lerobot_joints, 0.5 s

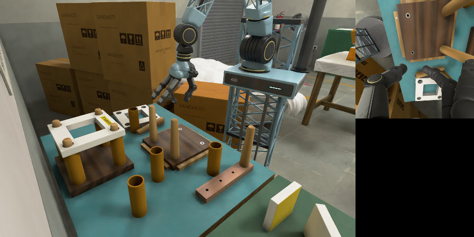R joints 14 15 -12 137 8 25 -9, 459 -190 1080, 6 -3 -100, 92 -40 7, 38, tips 0 -32 176, 30 122 160, 0 29 178, -30 125 157. Torso joints 628. Base. Camera 1185 343 1453, -70 -53 -47, -60 80 0
{"j1.pos": 14.1, "j2.pos": 14.7, "j3.pos": -12.4, "j4.pos": 137.2, "j5.pos": 7.6, "j6.pos": 24.6, "j7.pos": -9.4, "grip.pos": 25, "thumb_x.pos": 0.0, "thumb_y.pos": -31.6, "thumb_z.pos": 175.6, "index_x.pos": 30.3, "index_y.pos": 121.8, "index_z.pos": 159.6, "middle_x.pos": 0.0, "middle_y.pos": 29.5, "middle_z.pos": 177.7, "ring_x.pos": -30.3, "ring_y.pos": 124.8, "ring_z.pos": 156.8, "t1.pos": 628.2, "forward.pos": 0.0, "left.pos": 0.0, "turn_left.pos": 0.0}

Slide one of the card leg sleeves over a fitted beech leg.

{"j1.pos": 28.3, "j2.pos": 15.0, "j3.pos": 1.2, "j4.pos": 136.3, "j5.pos": 5.7, "j6.pos": 26.5, "j7.pos": -55.5, "grip.pos": 25, "thumb_x.pos": 0.0, "thumb_y.pos": -32.1, "thumb_z.pos": 175.5, "index_x.pos": 30.3, "index_y.pos": 124.9, "index_z.pos": 156.5, "middle_x.pos": 0.0, "middle_y.pos": 29.6, "middle_z.pos": 177.6, "ring_x.pos": -30.3, "ring_y.pos": 124.9, "ring_z.pos": 156.7, "t1.pos": 628.2, "forward.pos": -0.1, "left.pos": 0.0, "turn_left.pos": 0.0}
